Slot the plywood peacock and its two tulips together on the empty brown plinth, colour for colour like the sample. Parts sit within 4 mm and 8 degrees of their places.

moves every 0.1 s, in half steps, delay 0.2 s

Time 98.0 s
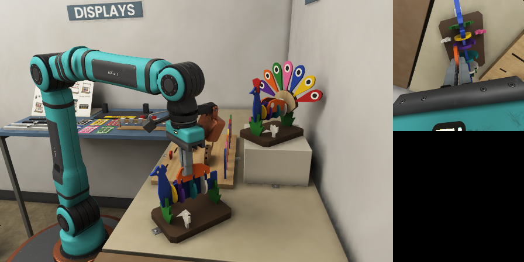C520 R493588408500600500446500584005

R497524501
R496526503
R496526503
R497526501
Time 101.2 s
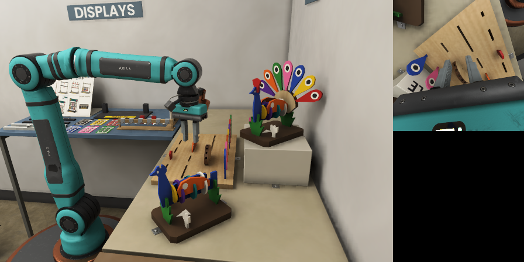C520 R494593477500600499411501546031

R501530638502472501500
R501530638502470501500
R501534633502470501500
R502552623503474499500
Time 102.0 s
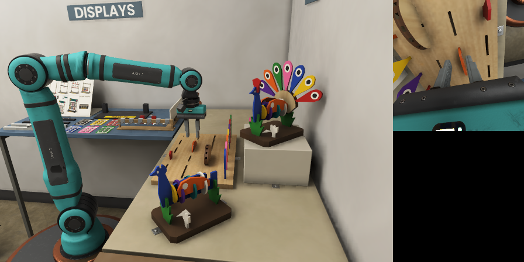C520 R494609518500600499402500518031

R497550505
R497526501
hold
hold
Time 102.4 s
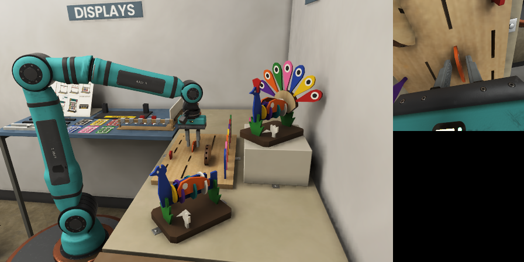C520 R494619520500600500401500517031

hold
hold
R498498499500500500470
hold
hold
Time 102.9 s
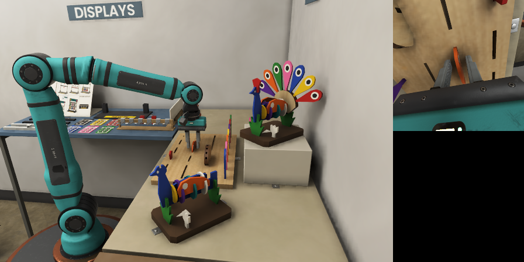C520 R494619520500600500401500517018

hold
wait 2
R499486502
R499466502
R498436495
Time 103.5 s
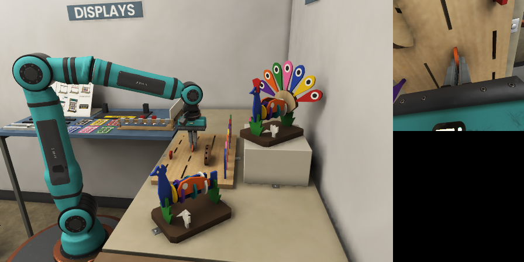C520 R494619520500600500401500517005

R497406483500504500500
R494398457500510500500
R493408426500518500500
R491430396500524500500
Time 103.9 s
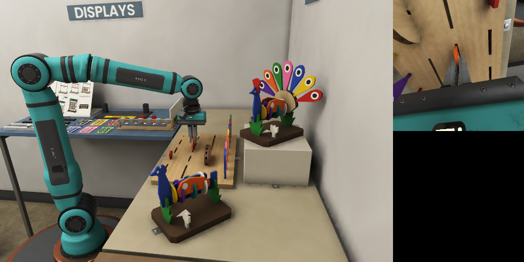C520 R494609518500600500402500518005

R489450378500528500500
R489462369498530499500
R488470366497530501500
R489472364497530501500
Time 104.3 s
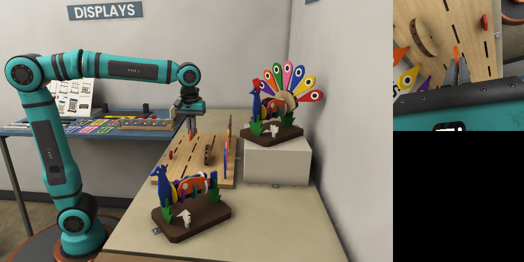C520 R493597502500600501405500531005

R489472364497530501500
R489470364498532499500
R489470364498532499500
R489470364498532499500
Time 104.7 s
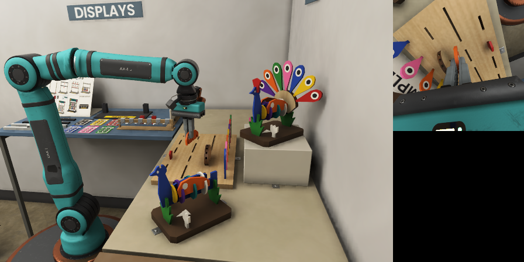C520 R492593480500600501411500546005

R489472364497530501500
R489472364497530501500
R489472364497530501500
R487472363498532499500
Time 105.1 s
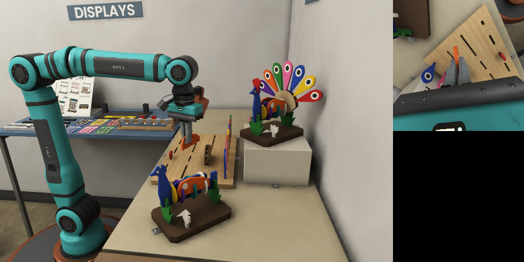C520 R491588458501600501421500562005

R487472363500532500500
R489474364500532500500
R489474364497532501500
R489492382497526501500
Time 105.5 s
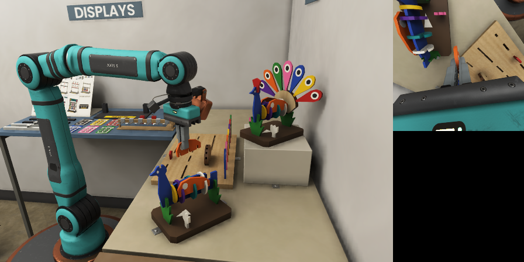C520 R489583435501600501433500575005

R492518414497520501500
R495536449
R498536477
R497524492
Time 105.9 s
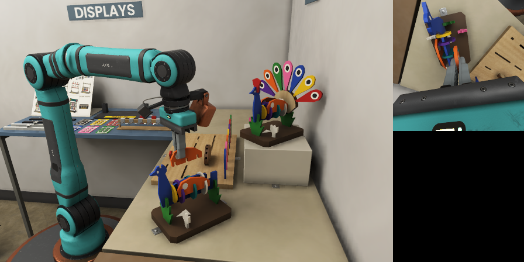C520 R488583417500600501445500583005

hold
hold
hold
hold
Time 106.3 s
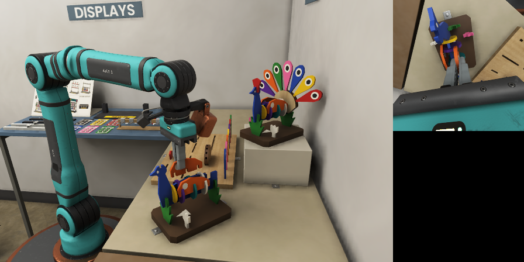C520 R488588415500600500446500584005

R496502503
R496508503500502500500
R496516503
R497522501
R499524502
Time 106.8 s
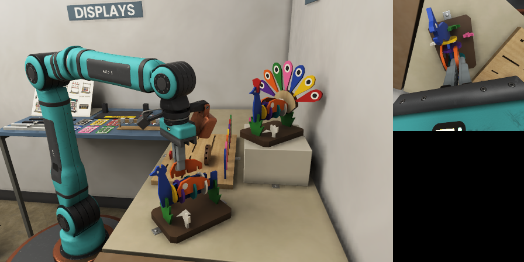C520 R488589415500600500446500584005

R497526501
R496526503
R497526501
R499522502
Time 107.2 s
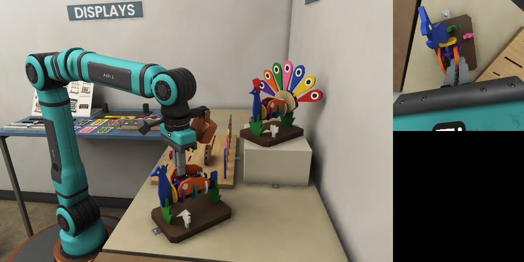C520 R488593415500600500447500585005

R497518501
R496512503
hold
hold
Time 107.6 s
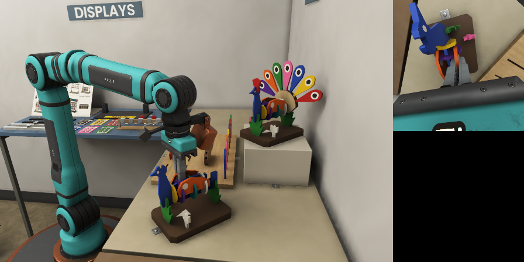C520 R488597415500600500447500585005

hold
R500498500500500500510
R498498499500500500505
hold
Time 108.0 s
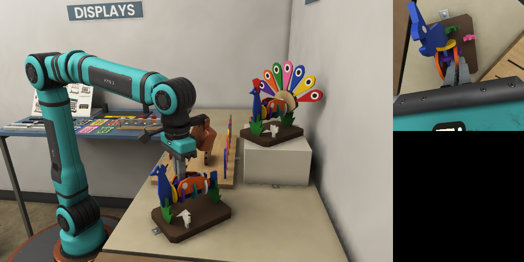C520 R488598415500600500447500585005

R496484503
R496464503
R500438513500496500500
R503416526500492500500
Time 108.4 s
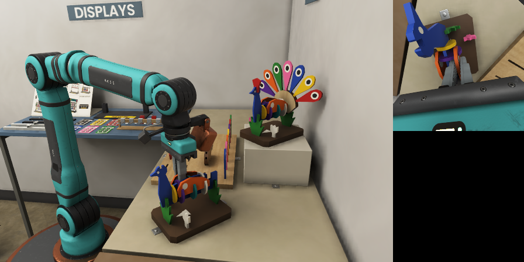C520 R488597415500600500447500585009

R511426556500482500500
R521458587500472500528
R530492614500466500500
R534510624500462500500
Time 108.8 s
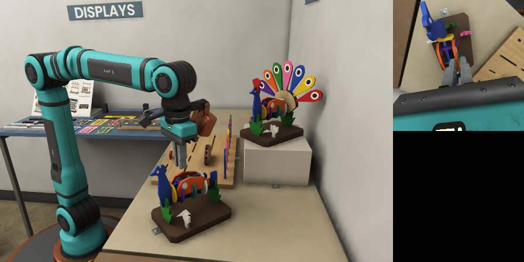C520 R489585420500600500441500581011

R534516629500460500500
R534518631500458500500
R534518631500458500500
R535518632503458499500
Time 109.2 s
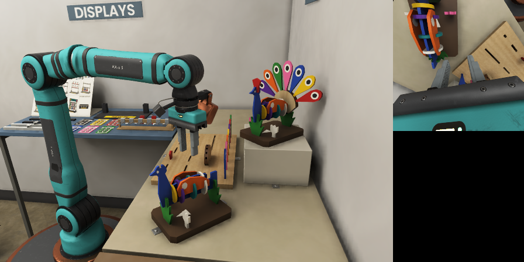C520 R495587440500600499425500566038

R536518630503458499500
R536520630503460499500
R535522632502460501500
R534522631502460501500
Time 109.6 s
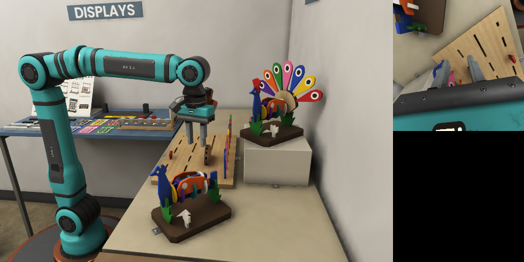C520 R501590462500600499412500547038

R532536621502462501500
R529558608501466498500
R522576581501474498500
R512586550503484499500
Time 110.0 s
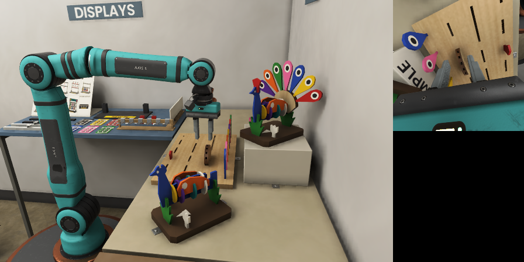C520 R506595483499600499403499526038

R505576522
R501556507
R498532504
R497514501500500500500
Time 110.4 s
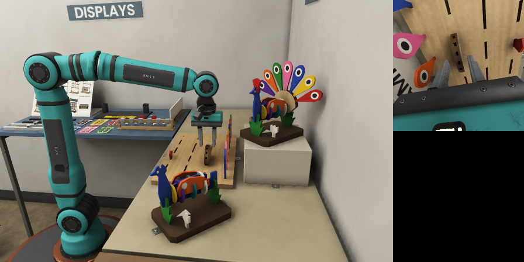C520 R509608491500600500401500517038

hold
hold
hold
R497498501500500500463
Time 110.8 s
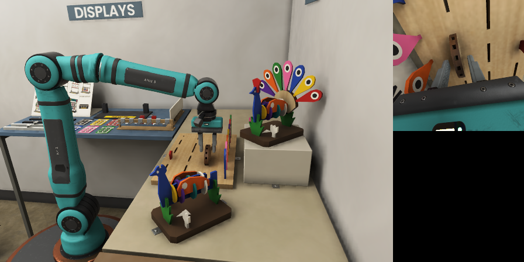C520 R509611491500600500401500517038

hold
hold
hold
R498492499
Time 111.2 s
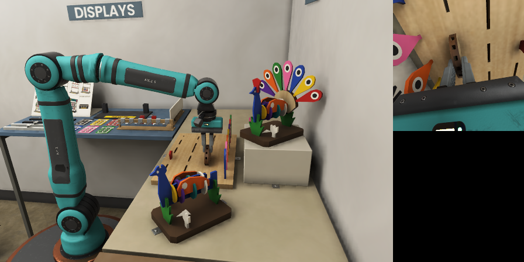C520 R509611491499600500401499517014

R498474499
R498448499
R498418490500496500500
R497398474500492500500
R496398443500482500500
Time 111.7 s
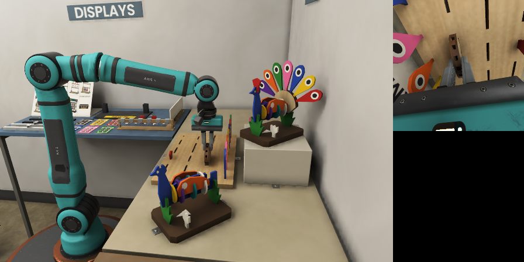C520 R509607491499600500401499516014

R494412413500474500500
R494434391498466499500
R494448378498464499500
R493456373498462499500
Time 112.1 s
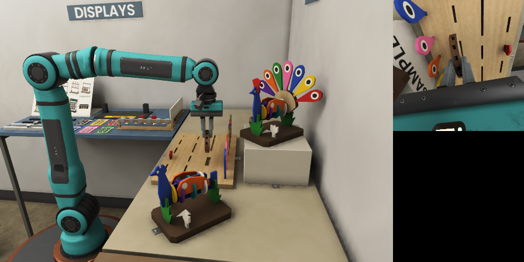C520 R509591481500600501400500506014

R494460371498460499500
R493462369498460499500
R493460369498460499500
R493460369497460501500
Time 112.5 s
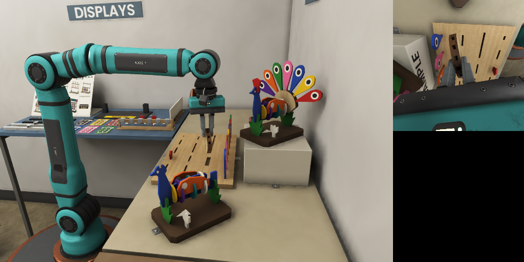C520 R508584460500600501401500484014

R493462369497460501500
R493464369497460501500
R492474377500462500500
R494500404500470500500
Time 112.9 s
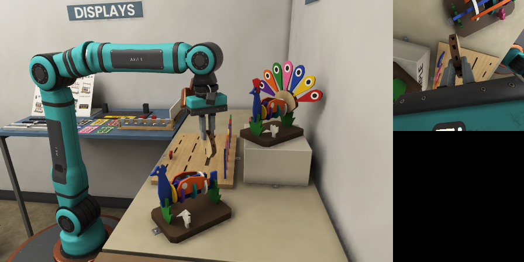C520 R508578438500600501408500461014

R496524438498480499500
R497534470
R497528488
R496516498
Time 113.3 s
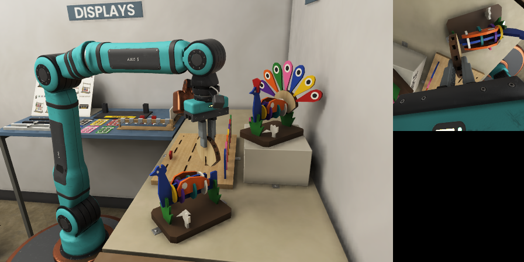C520 R507579423500600500416501447014

R497506501500500500500
hold
hold
hold
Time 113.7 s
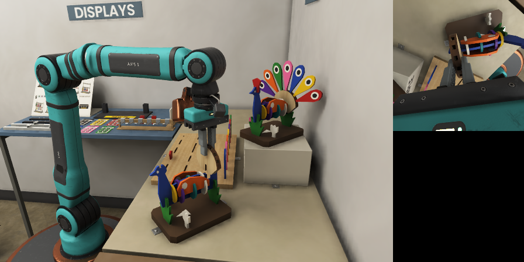C520 R507581422500600500416500446014

R497502501
R497508501
R497518501
R497526501
R497532501
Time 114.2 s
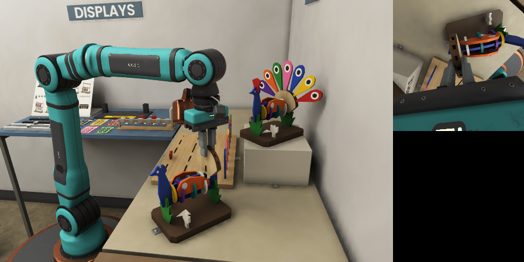C520 R507583422500600500416500446014

R499534502
R499536502
R496536503
R497530501
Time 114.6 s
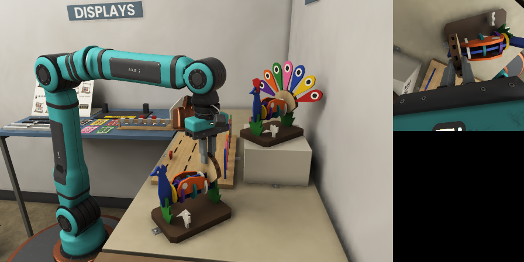C520 R507589422500600500416500446014

R497520501
R497512501
hold
hold
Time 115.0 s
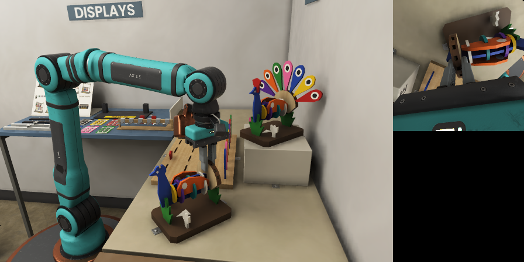C520 R507594422500600500416500446014

R499500502501500498510
R499500502501500498506
hold
R496496503500500500500
R496492503
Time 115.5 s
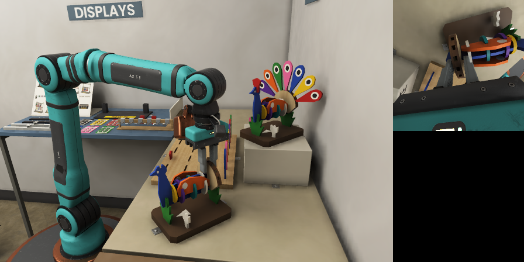C520 R507594422501600501416501446020

R497474501
R499450502
R499416511502504501500
R502396528506508501500
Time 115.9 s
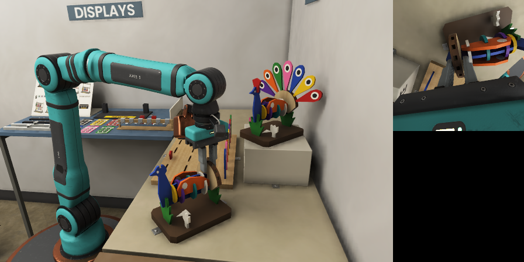C520 R507592422501600501416501446020

R514406564514516502500
R524436600522524504510
R533470628530530507500
R536492641534534507500
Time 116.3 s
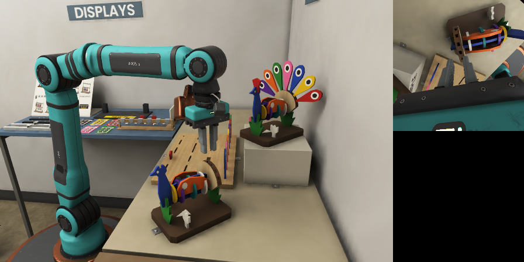C520 R508577428500600505413503451020

R537502646534534507500
R537506648535536505500
R538506648535536505500
R539506647537536506500
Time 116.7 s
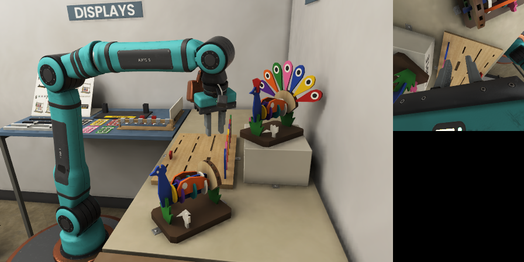C520 R515576451498597523405506469030

R541506648537536506500
R541510648534534507500
R539516647532534506500
R537526641531532506500
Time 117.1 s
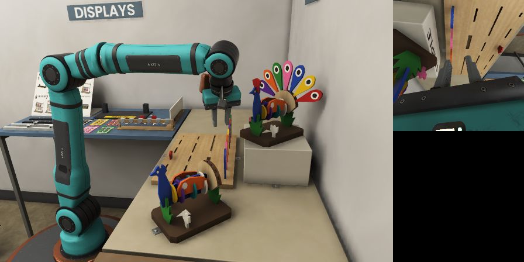C520 R521577474501591541401506491030

R535540638529528505500
R533554633525524503500
R530568625519518502500
R525578616514514502500
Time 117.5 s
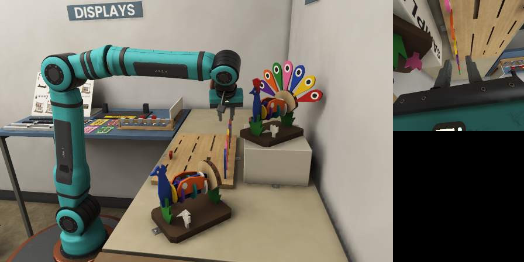C520 R528582497506584555400502508030

R518584599
R513582581
R509564557503502499500
R504542535
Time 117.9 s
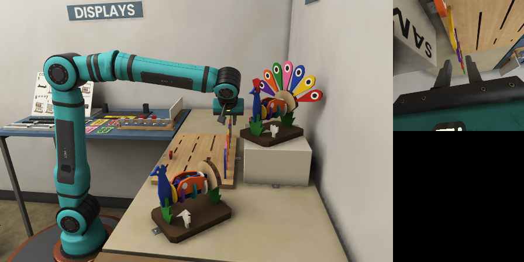C520 R532595516509580560401500516030

R500520518
hold
hold
hold
